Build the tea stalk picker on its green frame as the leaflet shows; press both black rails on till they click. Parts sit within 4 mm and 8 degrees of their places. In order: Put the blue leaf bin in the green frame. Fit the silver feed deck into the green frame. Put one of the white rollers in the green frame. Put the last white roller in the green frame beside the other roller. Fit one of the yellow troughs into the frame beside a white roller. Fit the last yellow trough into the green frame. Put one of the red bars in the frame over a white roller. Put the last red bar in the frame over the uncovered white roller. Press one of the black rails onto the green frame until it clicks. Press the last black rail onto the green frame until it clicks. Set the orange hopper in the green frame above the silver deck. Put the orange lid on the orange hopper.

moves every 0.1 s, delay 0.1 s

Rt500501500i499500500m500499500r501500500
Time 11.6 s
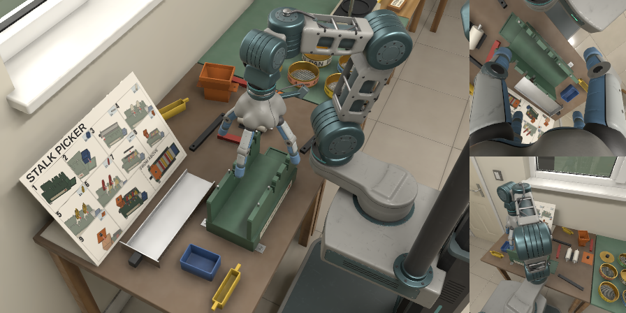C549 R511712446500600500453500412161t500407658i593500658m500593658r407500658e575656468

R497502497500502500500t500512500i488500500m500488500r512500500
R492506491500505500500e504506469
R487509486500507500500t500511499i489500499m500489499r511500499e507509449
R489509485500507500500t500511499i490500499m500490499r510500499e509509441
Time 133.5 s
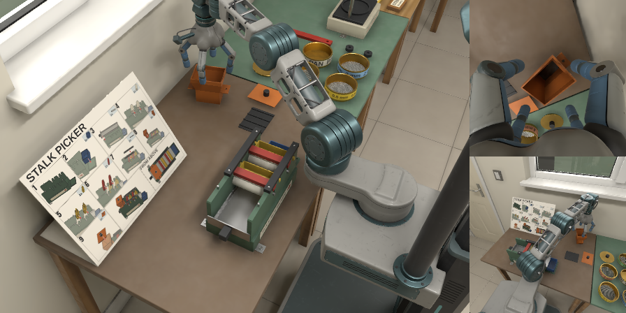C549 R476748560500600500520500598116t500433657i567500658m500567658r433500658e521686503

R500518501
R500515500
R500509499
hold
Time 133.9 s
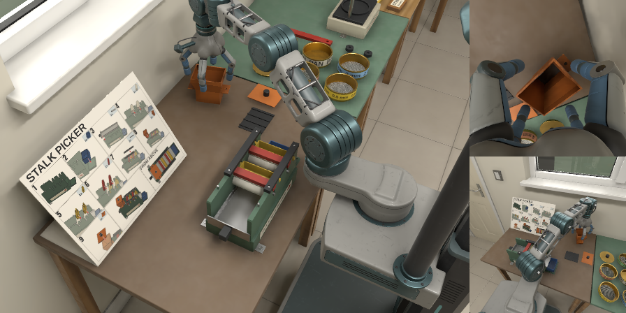C549 R476754560500600500520500598116t500433657i567500658m500567658r433500658e521687503

hold
Rt500506500i494500500m500494500r506500500
Rt500512500i488500500m500488500r512500500
Rt500512500i488500500m500488500
Rt500512500i488500500m500488500r512500500
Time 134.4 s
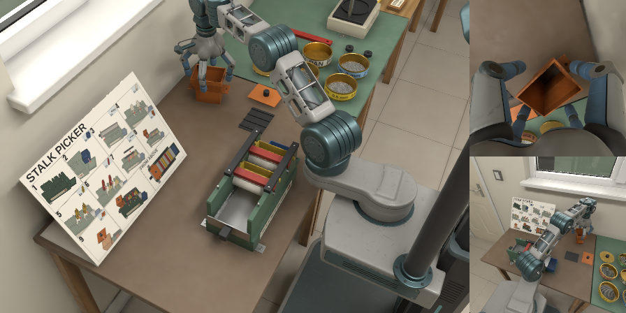C549 R476754560500600500520500598100t500441658i560500658m500560658r440500658e521687503

Rt500512500i501500500m500488500r500500499
Rt500512500i501500500m500488500r499500500
Rt500500499i495500499m500498499r505500499
Rt500503498i484500498m500491497r516500498
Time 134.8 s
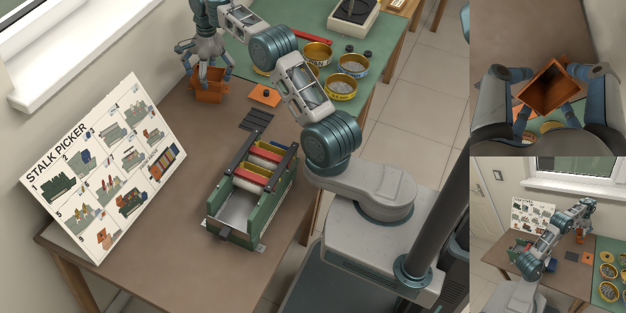C549 R476754560500600500520500598074t500455658i559500658m500547658r441500657e521687503

Rt500510496i472500495m500480494r528500495
Rt500517495i465500492m500473491r535500492
Rt500514496m500474492
Rt500513497
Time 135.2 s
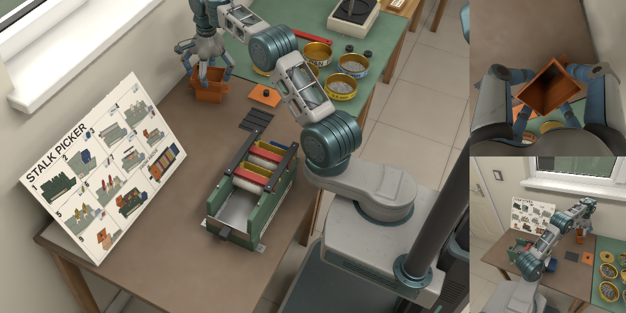C549 R476754560500600500520500598070t500456656i557500657m500545656r444500657e521687503

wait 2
R501490496
R503481489
R506476474500501500500
R509475459500502500500
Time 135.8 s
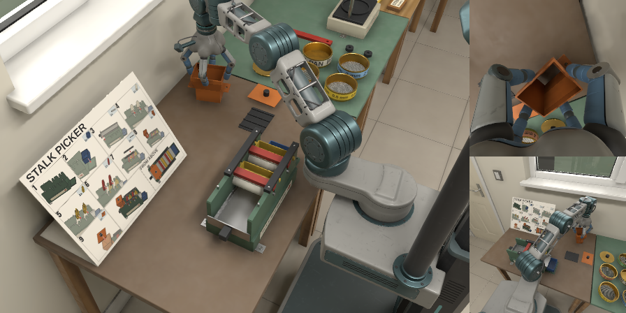C549 R477749557500600500520500598070t500456656i557500657m500545656r444500657e522681497

R511473451500503500500
R512473450500503499500
R512475451499503499500
R511475450499503499500
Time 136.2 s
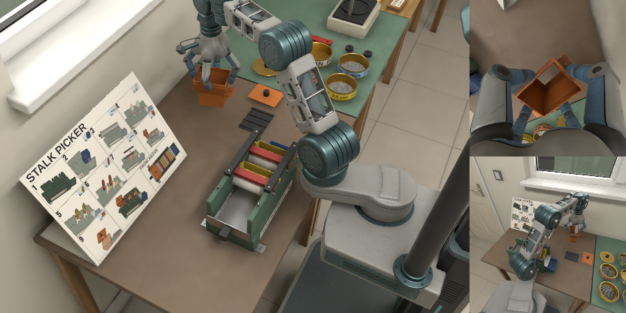C549 R482739536499600501524500597070t500456656i557500657m500545656r444500657e528667477

R511475450499503499500
R510475449499503499500
R509475449500503499500
R508476449500503500500
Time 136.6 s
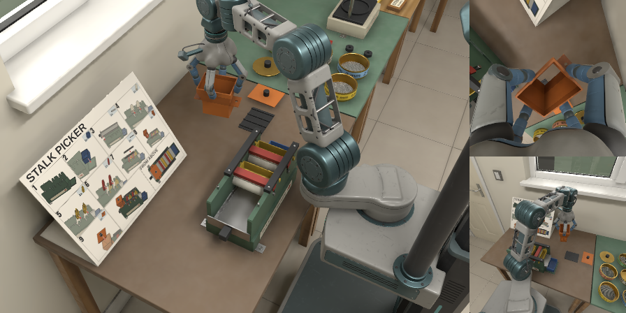C549 R486728515500600500529500596070t500456656i557500657m500545656r444500657e535659459

R508477448499503500500
R508478448499503499500
R508480448499504499500
R507482447499504499500e518495463
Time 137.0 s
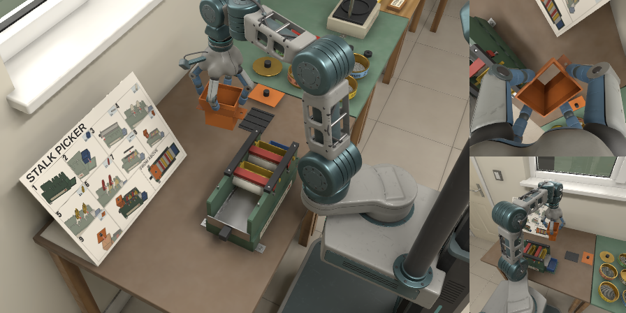C549 R489719493499600500533500594070t500456656i557500657m500545656r444500657e544656442

R508484447499504499500e519497464
R508487445500503500500
R509490445500503500500
R510493445499504499500
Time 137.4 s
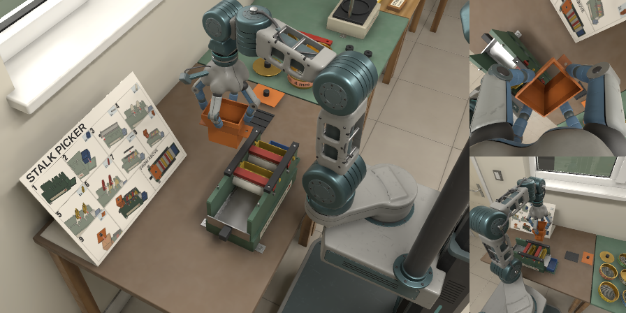C549 R492713469499600501538500592070t500456656i557500657m500545656r444500657e554655427

R510496445499504499500
R510498445500504500500
R510500446500504500500
R509502450500504500500i466501492r534501492
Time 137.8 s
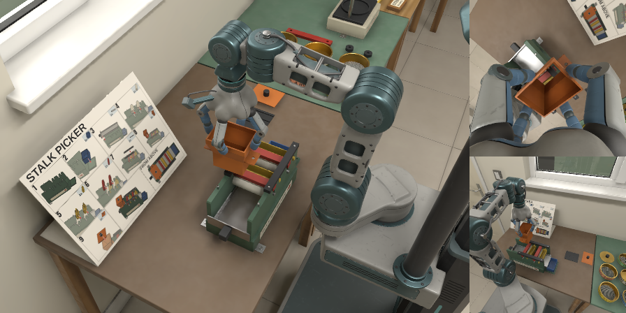C549 R497711445499600500544500590070t500456656i557500657m500545656r444500657e564655417

R507507464499503499500i466501492r534501492
R504509479i466501492r534501492e508500491
R502506492499501500500i466501492r534501492
Rt500512497i466501492r534501492
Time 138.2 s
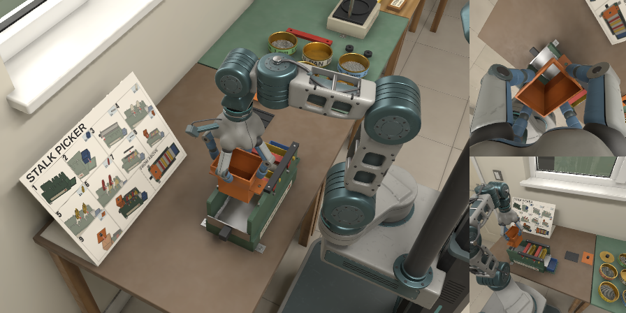C549 R499715432500600500547500588070t500456656i556500657m500545656r444500657e568655413

R500500501i466501492r534501492
Ri466501492r534501492
Ri466502491r534502491
Ri466502491r534502491
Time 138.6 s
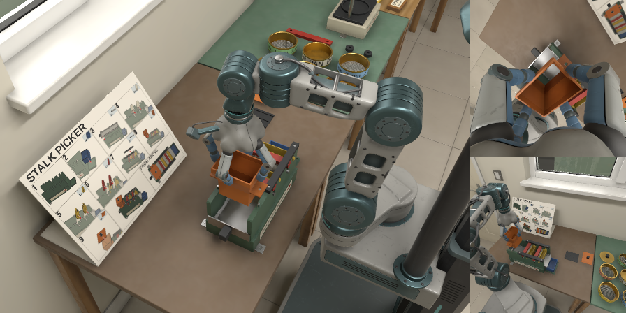C549 R499715432500600500548500588070t500456656i556500657m500545656r444500657e568655413

R500504501i466502492r534502492
R499512502500499500500i466502492r534502492
R500519501i466502492r534502492
R500524501i466502492r534502492
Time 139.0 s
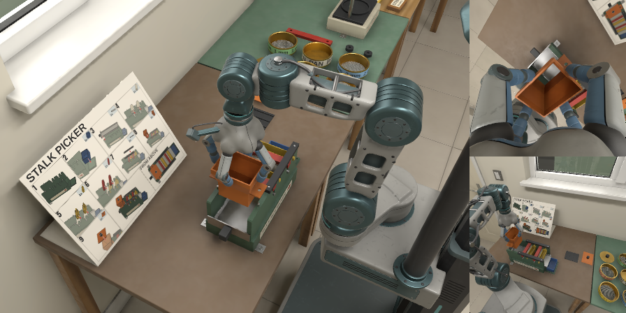C549 R499718432500600500547500588070t500456656i556500657m500545656r444500657e568655413

R500524500i466502492r534502492
R500520500i466502491r534502491
R500514500i466502491r534502491
R500510500i466502492r534502492
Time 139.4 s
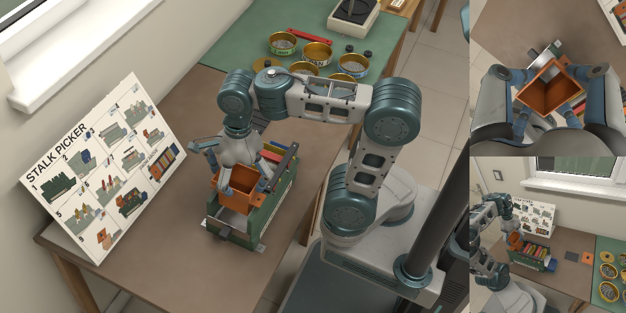C549 R499728432500600500547500588070t500456656i556500657m500545656r444500657e568655413

R500508500i466502492r534502492
R501507500i466502491r534502491
R501505500i466502491r534502491
Ri466502491r534502491
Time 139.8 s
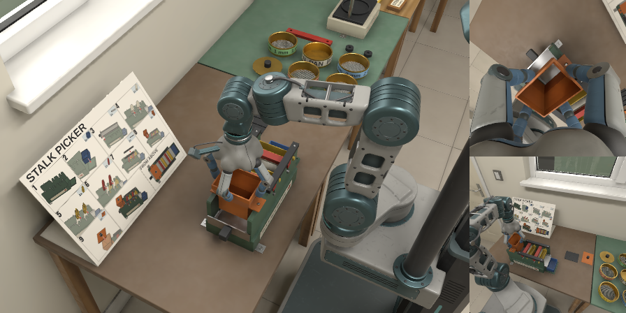C549 R499731432500600500547500588070t500456656i556500657m500545656r444500657e567655413

Ri466502492r534502492
Ri466502492r534502492
Ri466502492r534502492
Rt500506499i483501498m500487497r518501498
Rt500501500i500500499m500501500r500500499
Rt500498500i502500500m500502500r498500500
Rt500496500i504500500m500504500r496500500
Rt500486500i509500500m500513500r490500500
